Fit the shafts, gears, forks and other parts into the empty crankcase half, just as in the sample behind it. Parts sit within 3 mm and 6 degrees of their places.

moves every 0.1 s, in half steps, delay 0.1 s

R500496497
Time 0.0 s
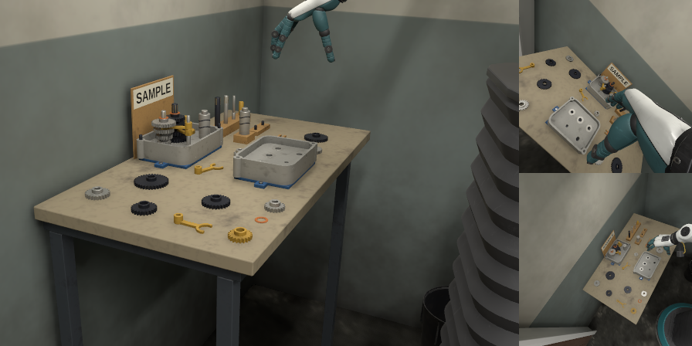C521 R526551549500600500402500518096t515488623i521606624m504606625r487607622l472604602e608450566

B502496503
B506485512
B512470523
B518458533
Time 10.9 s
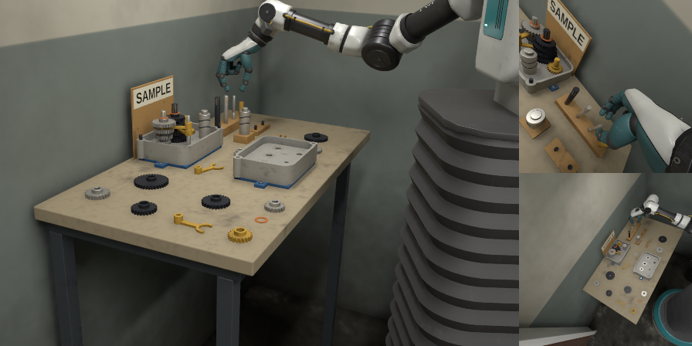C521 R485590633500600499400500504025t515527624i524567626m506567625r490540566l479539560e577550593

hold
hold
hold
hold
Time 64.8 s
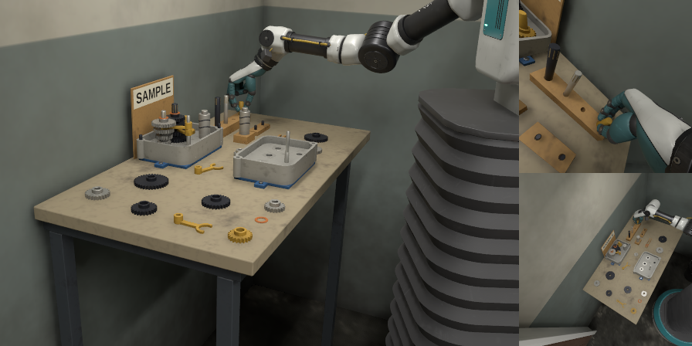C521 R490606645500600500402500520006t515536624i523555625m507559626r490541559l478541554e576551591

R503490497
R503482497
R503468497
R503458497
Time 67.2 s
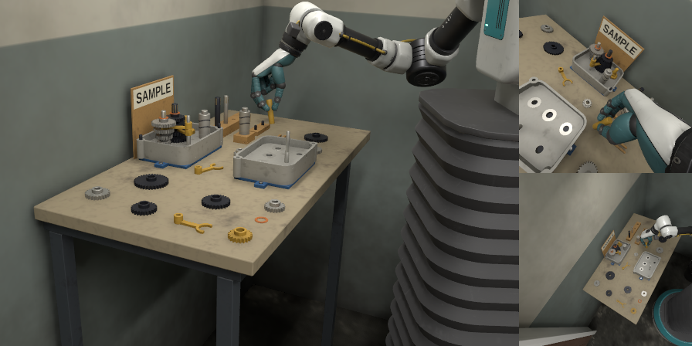C521 R512589576513597480403517519005t516537624i524554625m506559625r489543556l478542551e605564592

R519542437
R511538467497498497500
R504520486
hold
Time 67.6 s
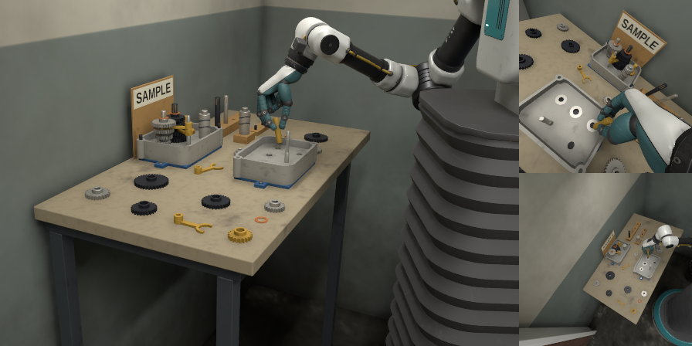C521 R515597567516596477404520518005t515536624i523554625m506559625r489543556l478542551e606573582

hold
hold
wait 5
R497498500
hold
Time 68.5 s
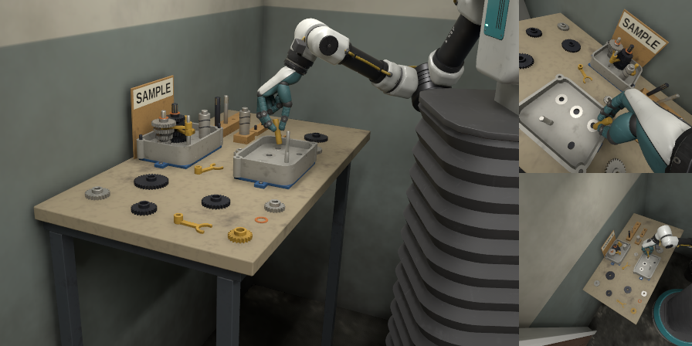C521 R514597568516596477404520518005t515536624i523554625m506559625r489543556l478542551e606573581

hold
hold
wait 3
R502504493498502504500
R503508492495504507500
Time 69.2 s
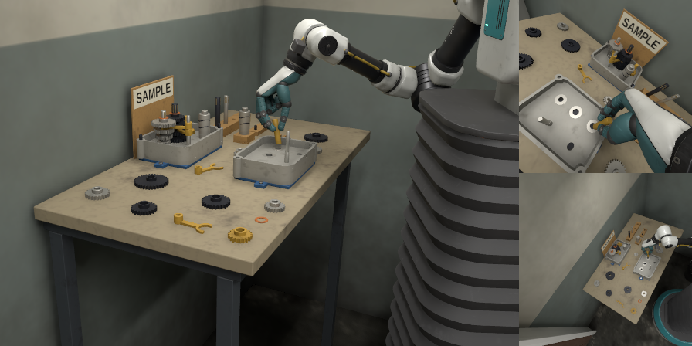C521 R514597568515596477404520518005t515536624i523554625m506559625r489543556l478542551e606573581

R503508492495502507500
R502504496
R502502496503500503500
R502500496510500505500
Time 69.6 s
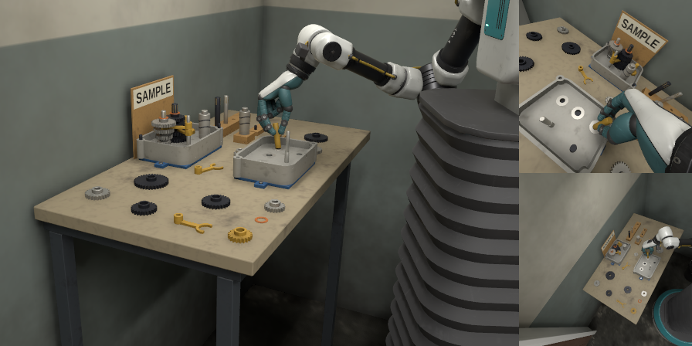C521 R514599567511596475403516519005t515536624i523554625m506559625r489543556l478542551e609573582

R504500489518500511500
R508500485526500517500
R511500482530502519500
R511498482530502519500
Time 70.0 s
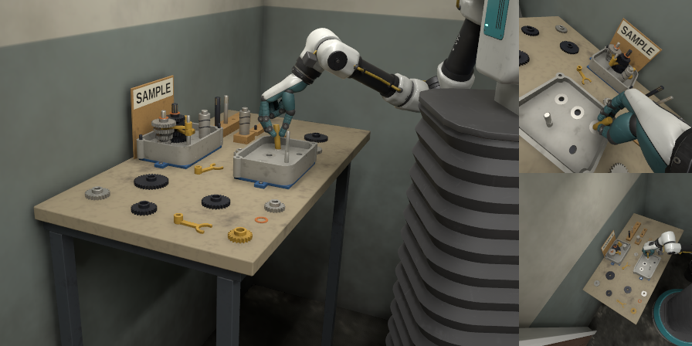C521 R515600565501600491402503521005t515536624i523554625m506559625r489543556l478542551e613581568

R507498486521500511500
R503498495508500503500
hold
hold
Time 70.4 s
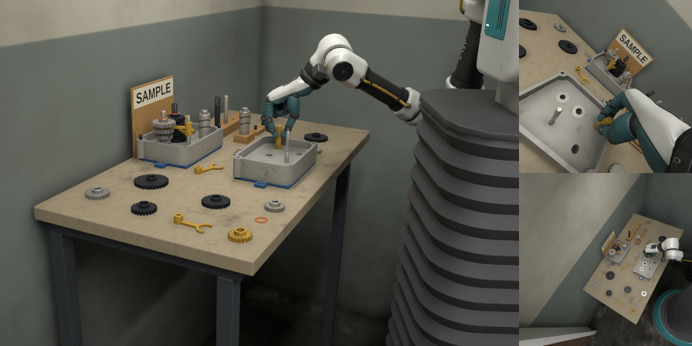C521 R516600564495600499402496521005t515536624i523554625m506559625r489543556l478542551e615585560

hold
R502504496503500503500
R502510496505500503500
R502512496
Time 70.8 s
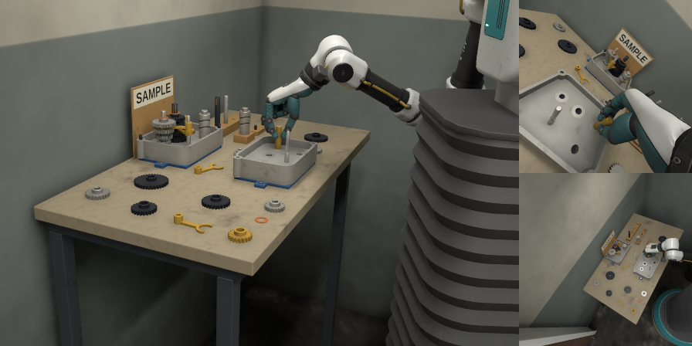C521 R516601564494600501402494521005t515536624i523554625m506559625r489543556l478542551e616585558

R500508497
R500504497
hold
hold
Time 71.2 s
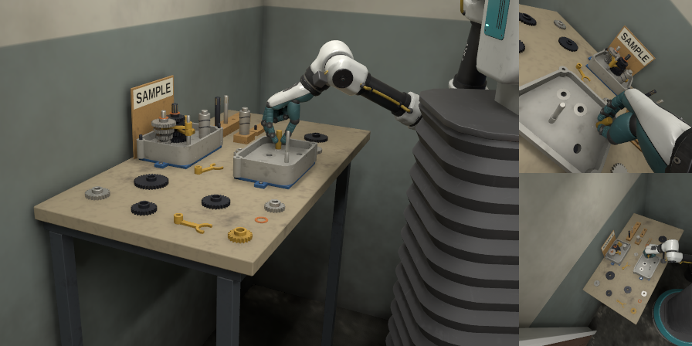C521 R516603564494600502402494521005t515536624i523554625m506559625r489543556l478542551e617586556

hold
Rt500504499m500497499
Rt499500500i500499500m500499500
Rt500498500i500502500m500502500
Rt500496500i500505500m500504500
Rt500493500i501511500m500507500r500499502l500499501
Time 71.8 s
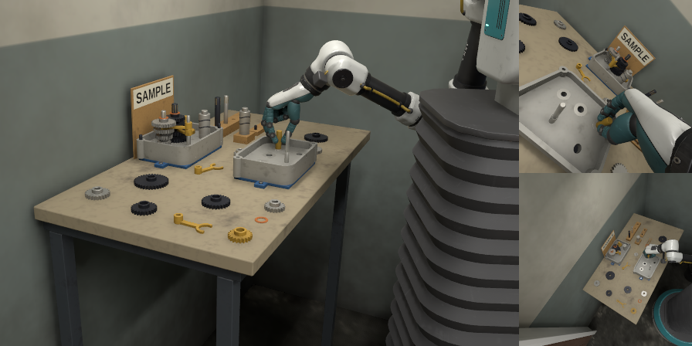C521 R516603564494600502402494521008t514535624i523555625m506560626r489543556l478542551e617586556

Ri500510500m500506499r500500504l501497503
Rt500497500i500506500m500502499r500499505l500499503
Rr500499503l501499505
R500482500t501497500i500503500m501502500r501497504l501499504
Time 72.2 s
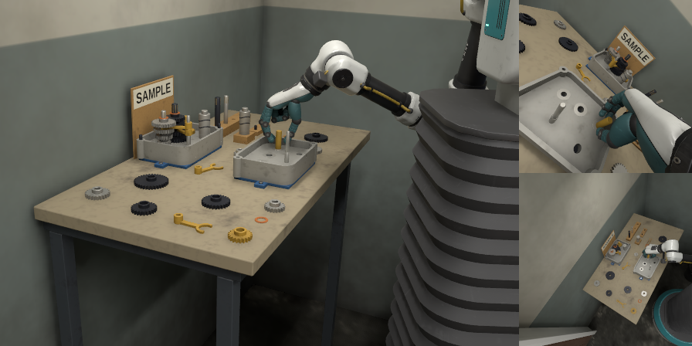C521 R516603564494600502402494521022t514529624i524565625m506566625r490542560l478540554e617586556

R497456503r500498504l501499504
R486440520500494500500i500503500
R467444548500486500500t500498500r500500502l500500502
R454456572500480497500r500500502
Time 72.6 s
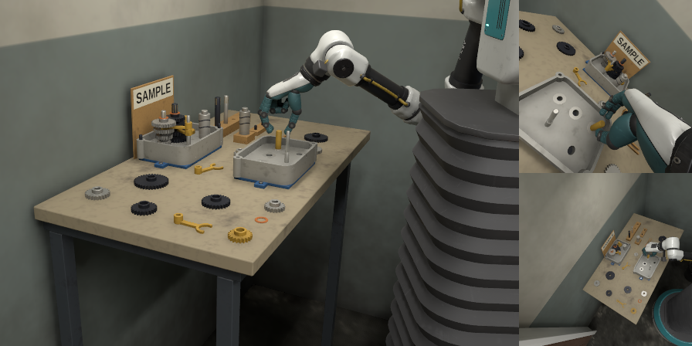C521 R514594567494600502402494518027t515526624i524568625m507568625r490540564l479539559e612580570

R447470585500478497500
R445478589500478497500
R445478586500478497500
R445476586500478497500
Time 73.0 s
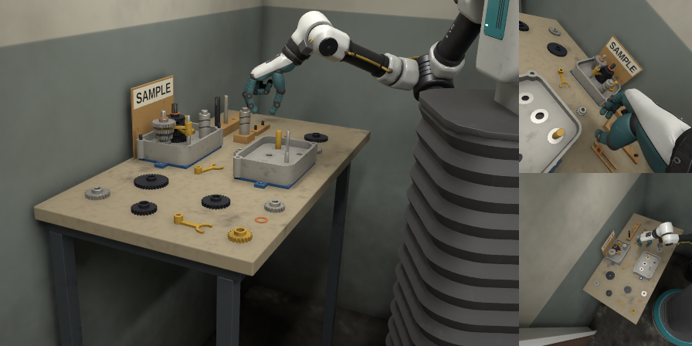C521 R503589585497600501400497503028t515525624i524568625m507568625r490540566l478539560e604563593

R445478586499478499500
R445480589500476500500
R445478589501476499500
R450480582501478499500
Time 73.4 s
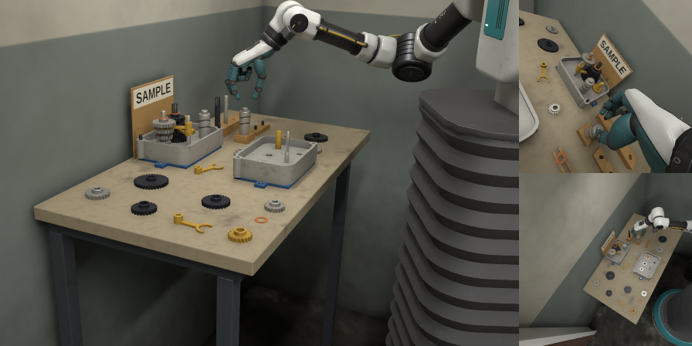C521 R491585604498600500401498486028t515525624i524568625m507568625r490540566l478539560e590555595

R454486572501482499500
R459492565501484499500
R469508549501486499500
R482528532501490499500
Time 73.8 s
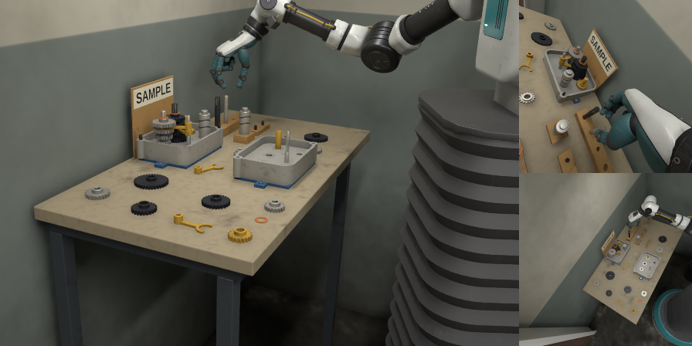C521 R482583619500600499404500473028t515525624i524568625m507568625r490540566l478539560e572548590

R495526515
hold
R504498499
hold
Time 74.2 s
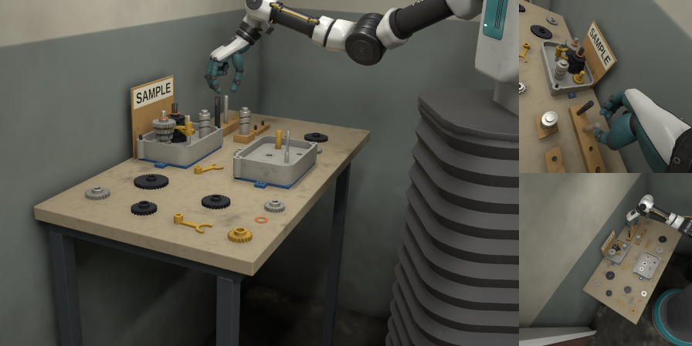C521 R480587623500600500405500469028t515525624i524568625m507568625r490540566l478539560e568547589

hold
R502496496
hold
hold
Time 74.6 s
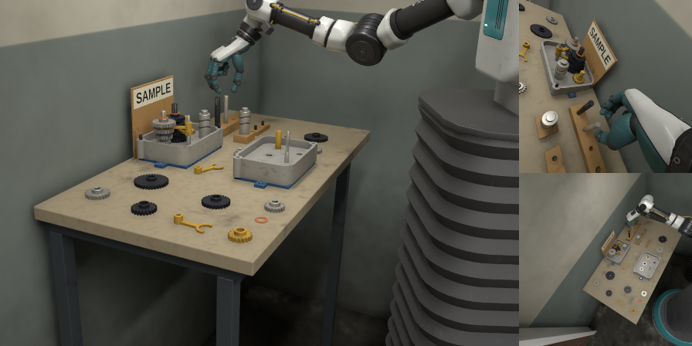C521 R480588622500600500405500470028t515525624i524568625m507568625r490540566l478539560e568547589

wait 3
R506494498
hold
hold
R503496497
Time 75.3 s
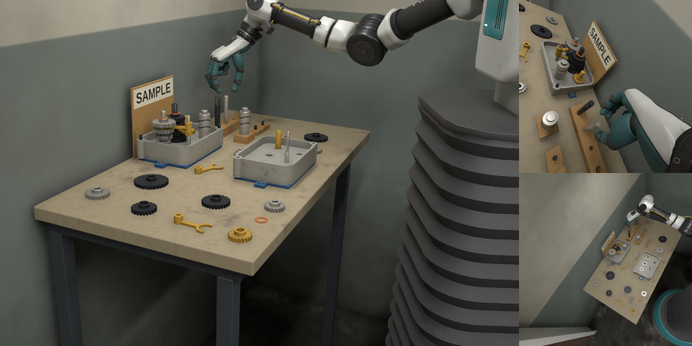C521 R480587622500600500405500470028t515525624i524568625m507568625r490540566l478539560e569547589

hold
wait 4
R504518496501498501500
R506542498
R504562496
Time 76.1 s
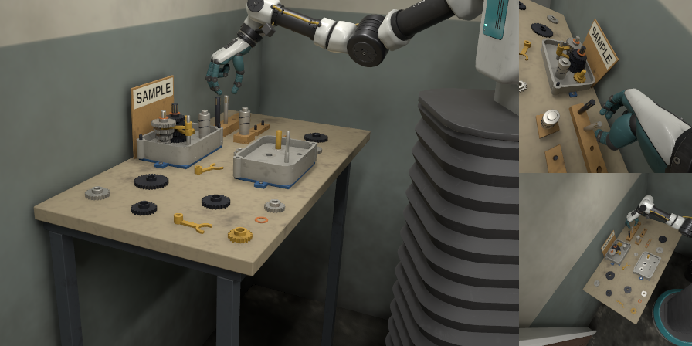C521 R480590622500600500405500469028t515525624i524568625m507568625r490540566l478539560e569547589

R503564497
R503560497
R503546497
R503524497
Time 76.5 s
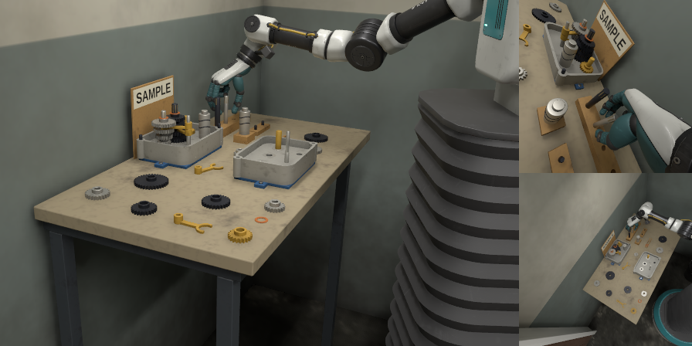C521 R481605623500600500405500469028t515525624i524568625m507568625r490540566l478539560e567550585

hold
R503494497
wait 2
Rt500505500i500496500m500496500
hold
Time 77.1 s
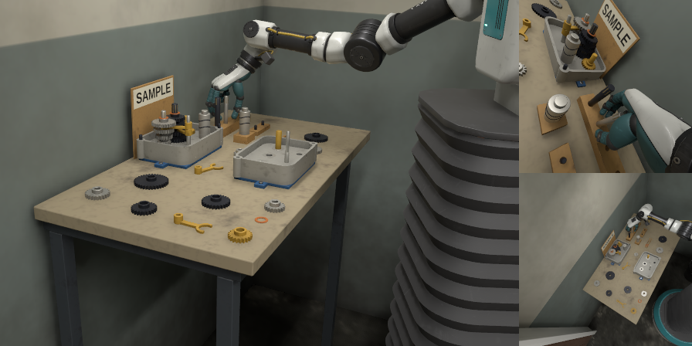C521 R480606622500600501405500469027t515526624i524568625m507567625r490540566l478539560e567550585

Ri500496500m500496500
Rt500504500i500496500m500496500
Rt500504500i500496500m500496500
Ri500496500m500496500
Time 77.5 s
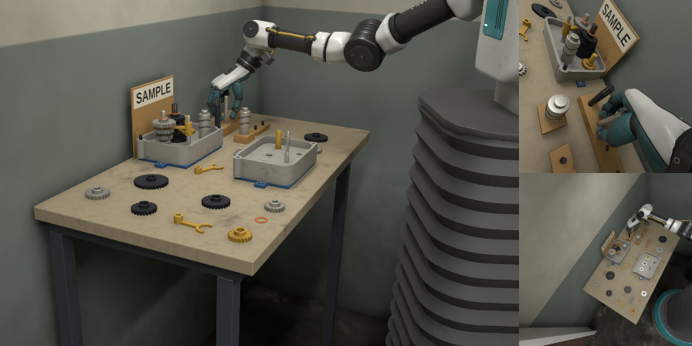C521 R480606622500600500405500469017t515531624i524563625m507563625r490540566l478539560e567550585

Rt500504500i500496500m500495500
Rt500504500i500496500m500495500
Rt500504500i500496500m500495500
Rt500502500i500495500m500498500
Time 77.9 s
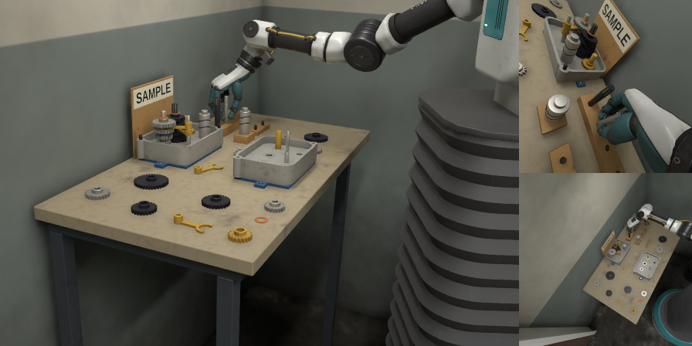C521 R480606622500600500405500469008t515535624i524558625m507557625r490540566l478539560e567550585

Rt500499500i500495500m500501500
Ri500495500
Rt500505499i499500500m499497499
Rt500508498i499498499m499495499r500501498l501500498
